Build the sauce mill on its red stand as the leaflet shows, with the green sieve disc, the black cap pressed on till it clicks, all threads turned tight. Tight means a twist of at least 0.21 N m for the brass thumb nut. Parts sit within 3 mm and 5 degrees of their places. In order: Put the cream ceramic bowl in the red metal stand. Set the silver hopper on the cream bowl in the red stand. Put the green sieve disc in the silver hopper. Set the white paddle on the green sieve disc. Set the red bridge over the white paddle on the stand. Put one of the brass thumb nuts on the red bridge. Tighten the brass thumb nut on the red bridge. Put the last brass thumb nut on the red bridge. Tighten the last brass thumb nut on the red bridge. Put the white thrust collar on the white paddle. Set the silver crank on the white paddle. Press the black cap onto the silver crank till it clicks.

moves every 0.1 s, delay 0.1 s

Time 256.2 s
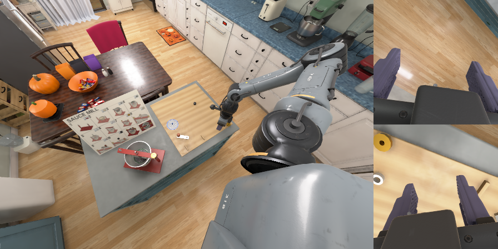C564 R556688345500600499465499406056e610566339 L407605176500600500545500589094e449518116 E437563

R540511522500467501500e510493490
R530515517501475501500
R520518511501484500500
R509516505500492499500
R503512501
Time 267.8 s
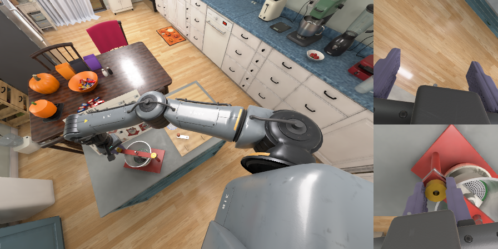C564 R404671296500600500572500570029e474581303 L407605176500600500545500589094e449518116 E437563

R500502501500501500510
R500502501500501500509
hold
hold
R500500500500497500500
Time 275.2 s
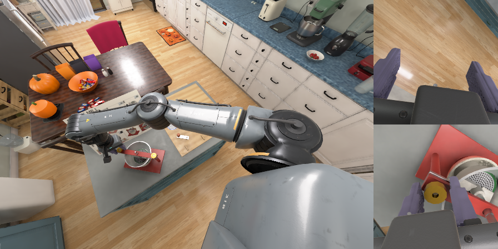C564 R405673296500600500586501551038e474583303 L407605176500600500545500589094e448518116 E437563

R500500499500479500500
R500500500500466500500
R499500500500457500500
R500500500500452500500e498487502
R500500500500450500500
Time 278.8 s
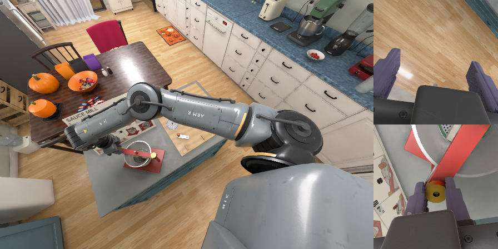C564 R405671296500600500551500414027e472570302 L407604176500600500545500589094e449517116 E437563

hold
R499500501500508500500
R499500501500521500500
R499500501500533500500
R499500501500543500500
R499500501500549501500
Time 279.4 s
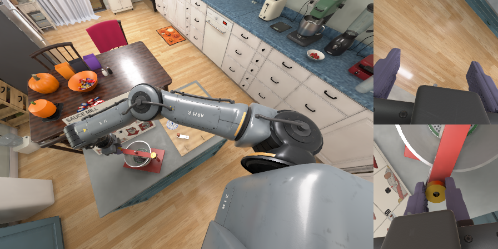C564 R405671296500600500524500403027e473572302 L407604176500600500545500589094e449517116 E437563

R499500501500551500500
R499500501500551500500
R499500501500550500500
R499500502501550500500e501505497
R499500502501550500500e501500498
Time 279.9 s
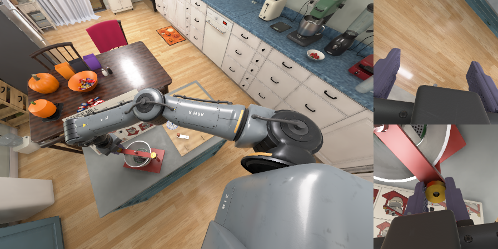C564 R405671296500600500435500424027e473578303 L407604176500600500545500589094e449517116 E437563

R499500502501550500500
R500500502501550500500e500502500
R500500502501551500500e500499500
R500500502501551500500e500499500
R500500502500550500500e499500501
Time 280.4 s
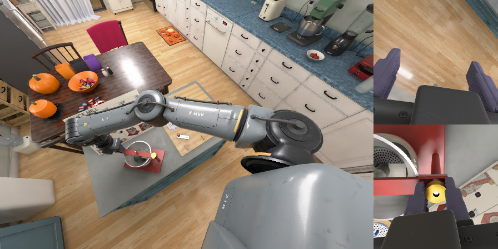C564 R405672296500600500400500509027e473579303 L407605176500600500545500589094e449518116 E437563

R500500502500550500500e499500500
R500500502501550499500
R500500502501550499500e501501498
R500500502500550500500e500498503
R501500502500550500500e500497503
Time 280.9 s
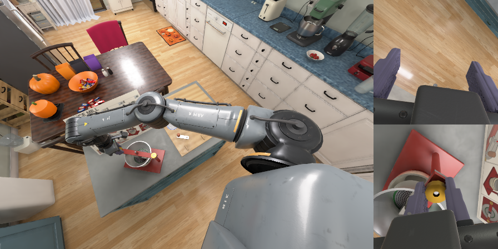C564 R404672296500600500451500587027e473579302 L407605176500600500545500589094e449518116 E437563

R501500502500551500500
R501500501500550500500e499502501
R501500501500550500500
R500500501500550500500
R500500501500546499500
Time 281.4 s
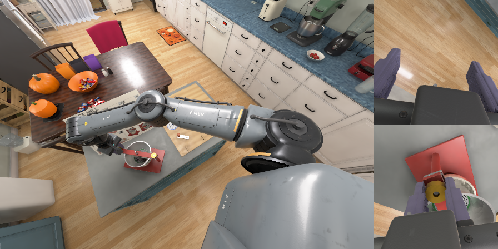C564 R404672296499600500543500590027e474580303 L407605176500600500545500589094e449518116 E437563

R500500501500539499500
R500500501500527500500
hold
R500500501500502500500
hold
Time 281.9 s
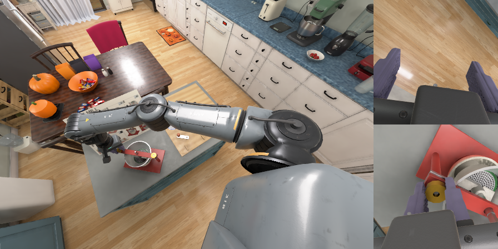C564 R404673296500600500587500550027e474583302 L407605176500600500545500589094e449518116 E437563

hold
R500500501500500500511
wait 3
R500500499
hold
R500500499500492500500
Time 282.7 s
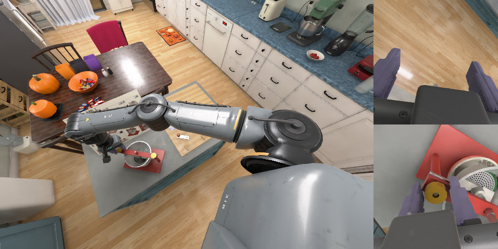C564 R404673296500600500587500550038e474583302 L407605176500600500545500589094e449518116 E437563

R500500500500479500500
R500500500500467500500
R500500500500457500500e499490502
R500500500500452500500
R500500500500451500500e499486502
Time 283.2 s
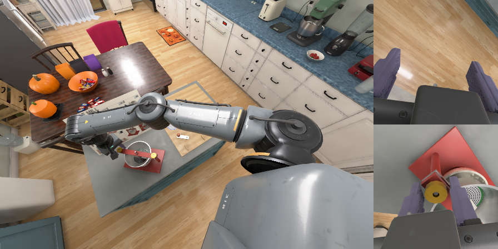C564 R404672296500600500554500584038e474581302 L407605176500600500545500589094e449518116 E437563

R500500500500451500500
R500499500500451500500
R500500500500451500500
R500500500500451500500
R500500500500451500500
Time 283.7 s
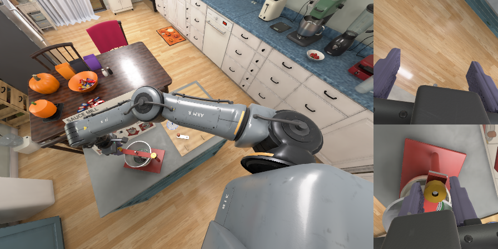C564 R404672296500600500463500593038e473574303 L407604176500600500545500589094e449518116 E437563

R500500500500451500500
R500500500500451500500e500495499
R500500500500450500500e500500500
R500500500500451500500
R500500500500451500500e500500500
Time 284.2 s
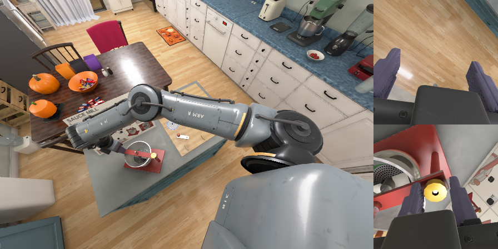C564 R404672296500600500403500524038e473571302 L407605176500600500545500589094e449518116 E437563

R500499500500451500500
R500500500500451500500e500500500
R500500500500451500500e500505501
R500500500500451500500
R500500500500454500500e500499500
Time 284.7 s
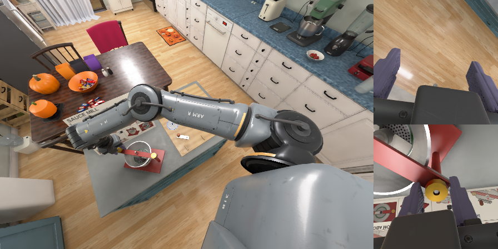C564 R404672296500600500424500435038e473571302 L407605176500600500545500589094e449518116 E437563

R499500500500461500500
R500501500499474500500
R501500500500489500500
R500499501500498500500
hold
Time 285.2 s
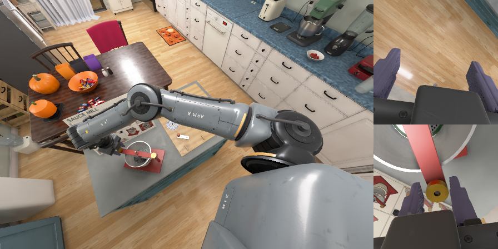C564 R405673296500600500474500404038e472570302 L407605176500600500545500589094e449518116 E437563

R500500500500500500462
hold
hold
hold
hold
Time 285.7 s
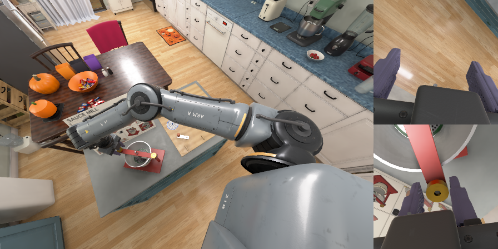C564 R405673296500600500474500403038e472570302 L407605176500600500545500589094e449518116 E437563

hold
hold
hold
R500500501500508500500
R500500501500521500500
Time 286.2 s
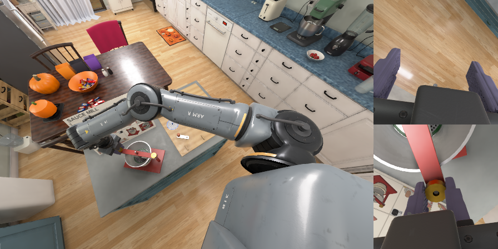C564 R404673296500600500472500404027e472570302 L407605176500600500545500589094e449518116 E437563

R500500501500534500500
R500500501500543500500
R500500501500548500500
R500500501500550499500
R500500501500550499500
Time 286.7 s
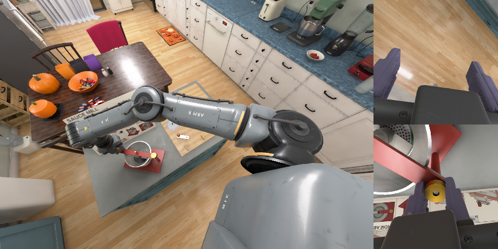C564 R404673296500600500414500448027e473575303 L407605176500600500545500589094e449518116 E437563

R500500501500550500500
R500500501500549500500
R500500501500549500500e499504499
R500500501500550500500
R500500501500550499500e500500498
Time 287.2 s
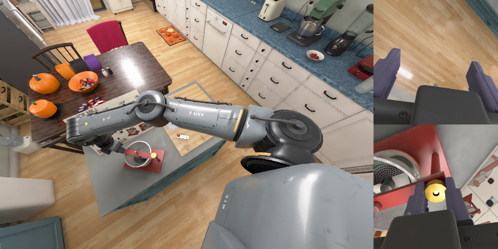C564 R405673296500600500409500541027e474580303 L407605176500600500545500589094e448518116 E437563

R500500501500550499500
R500500501500549500500e498499500
R500500501500549500500
R500500501500550500500e498500499
R500500501500550500500e498499500
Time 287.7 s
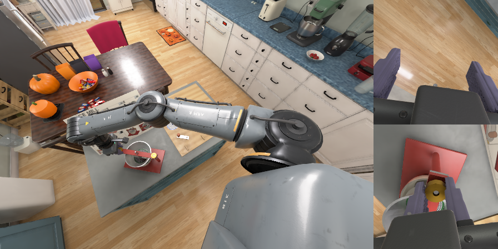C564 R405673296500600500481500598027e474581303 L407605176500600500545500589094e448518116 E437563

R499500501500550499500e500499498
R499500501500550499500
R499500501501549500500
R499500501501545500500
R500500502500539500500
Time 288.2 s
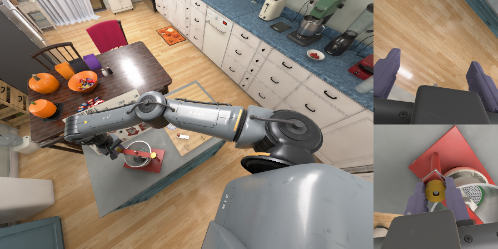C564 R405672296500600500569500572027e474581302 L407604176500600500545500589094e449518116 E437563

R500500502500527500500
hold
R499500501501502500500
hold
hold
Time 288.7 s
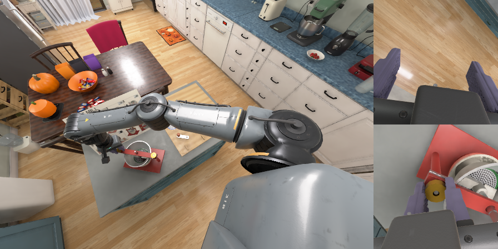C564 R405672296500600500589500546027e474583302 L407604176500600500545500589094e449518116 E437563

R500500502500499500511
hold
hold
hold
hold
hold
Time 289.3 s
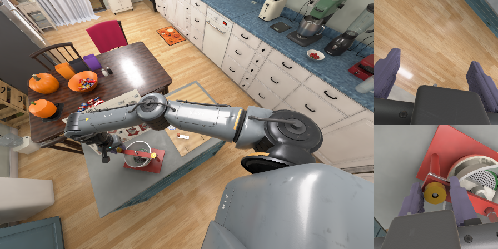C564 R405672296500600500588500547038e474583302 L407604176500600500545500589094e449518116 E437563

R499500499500493500500e499494498
R500500499500480500500
R500500500500466500500
R500501501500457500500
R499499499500452500500
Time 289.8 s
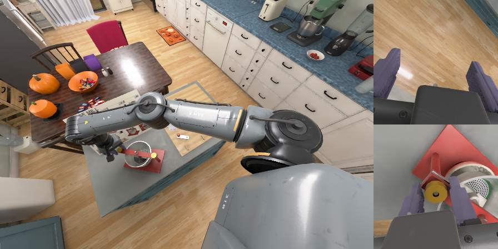C564 R405673296500600500571500570038e474581302 L407605176500600500545500589094e449518116 E437563

R500499499500451500500
R500500500500451500500
R501500501500451500500
R500500500500450500500
R500500500500451500500e499487500
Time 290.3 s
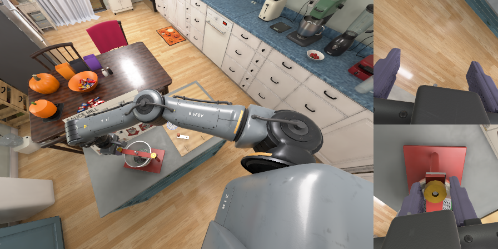C564 R404672296500600500485500599038e473577302 L407605176500600500545500589094e449518116 E437563

R500500500500451500500
R500500501500451500500
R500500500499451500500
R500499499500451500500e500498500
R500500500500451500500
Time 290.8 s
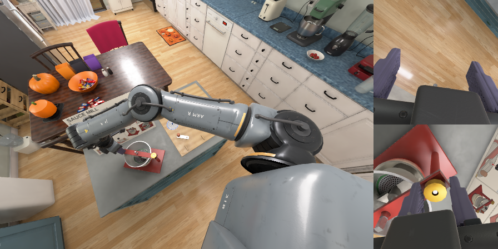C564 R404673296500600500411500545038e473571302 L407605176500600500545500589094e449518116 E437563

R500501500500451500500e500502500
R500500500500451500500
R501500500500451500500e500502502
R500500500500450500500
R500500501500450500500e500500500
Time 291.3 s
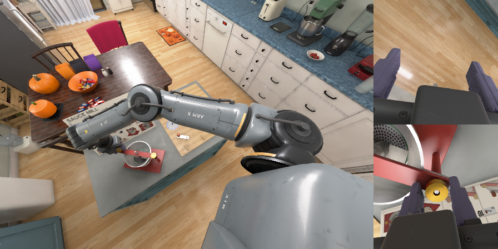C564 R404672296500600500411500453038e473571302 L407605176500600500545500589094e449518116 E437563

R500499499500455500500e500501500
R500500500500462500500
R500501500500473500500
Re501503501
R500500500500498500500
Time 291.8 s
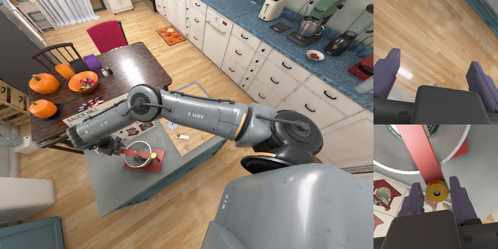C564 R405673296500600500469500405038e472571302 L407605176500600500545500589094e449518116 E437563

hold
R500499500500500500462
R500500500
hold
hold
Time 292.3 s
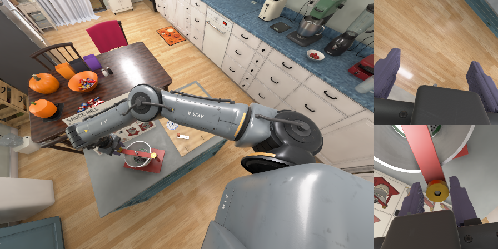C564 R405672296500600500471500404033e473571302 L407605176500600500545500589094e449518116 E437563

hold
hold
R500500501500508500500
R500500501500521500500
R500500501500533500500
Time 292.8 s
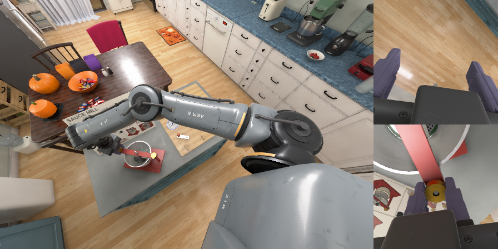C564 R404672296500600500462500408027e473572302 L407605176500600500545500589094e449518116 E437563

R500500501500543500500
R500500501500548500500
R500500501500549500500
R500500501500549500500
R500500501500549500500
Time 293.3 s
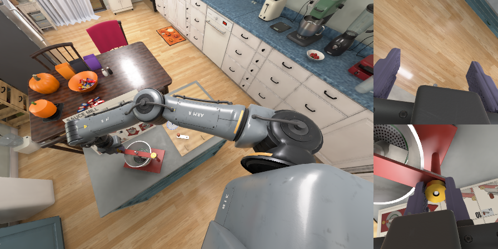C564 R404673296500600500405500468027e473577303 L407604176500600500545500589094e449518116 E437563

R500500501500549500500e499505499
R500500501500549500500e499500500
R500500501500549500500
R500500501500549500500e499501500
R500500501500549500500
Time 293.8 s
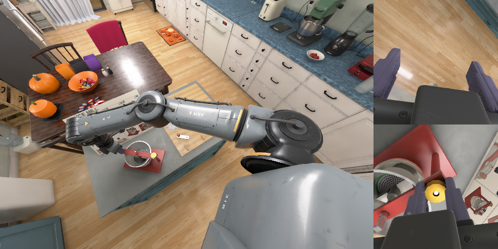C564 R405673296500600500419500559027e474580303 L407605176500600500545500589094e449518116 E437563

R500500501500549500500e498499500
R500500501500549500500e498497500
R500500501500549500500
R500500501500549500500e498501499
R500500501500549500500e498498500
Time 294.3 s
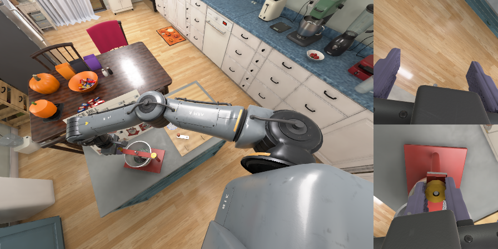C564 R405673296500600500500500600027e474581303 L407605176500600500545500589094e449518116 E437563

R500500501500549500500
R500500501500549500500
R500500501500545500500
R500500501500538500500
R500500501500526500500
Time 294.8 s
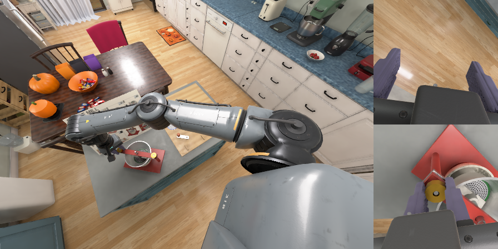C564 R405673296500600500578500562027e474582303 L407605176500600500545500589094e449518116 E437563

R500500501500511500500
hold
R500500501500500500500
hold
R500500501500499500511
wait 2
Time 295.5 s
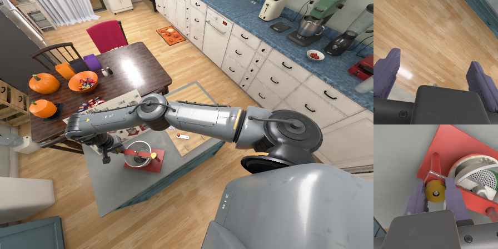C564 R405673296500600500588500548027e474584302 L407605176500600500545500589094e449518116 E437563

hold
hold
hold
R500500500500493500500
R500500500500480500500e497494500
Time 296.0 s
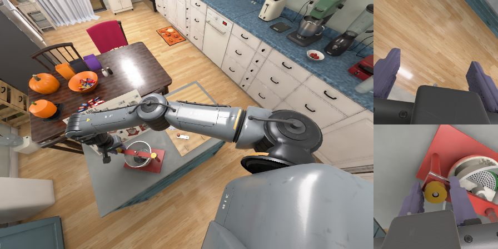C564 R405673296500600500587500550038e474583302 L407605176500600500545500589094e449518116 E437563

R499500500500466500500
R500499499500457500500
R500500500500452500500
R500500501500451500500
R500499499500451500500
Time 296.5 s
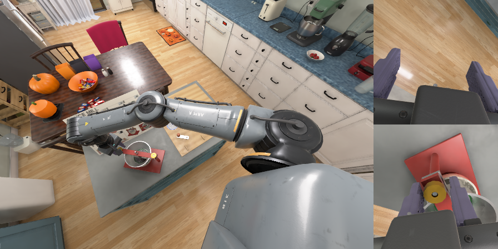C564 R404673296500600500530500595038e474580303 L407605176500600500545500589094e449518116 E437563

R500500500500451500500e499488501
R500500500500451500500
R500500500500451500500
R500500500500451500500
R500500500500451500500
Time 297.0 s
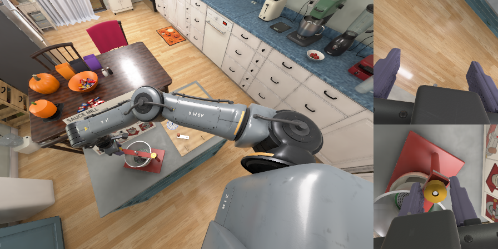C564 R404673296500600500440500580038e473575303 L407605176500600500545500589094e449518116 E437563

R500500500500450500500
R500500500500451500500e499496499
R500500500500451500500e501502500
R500500500500451500500e501503500
R500500500500451500500
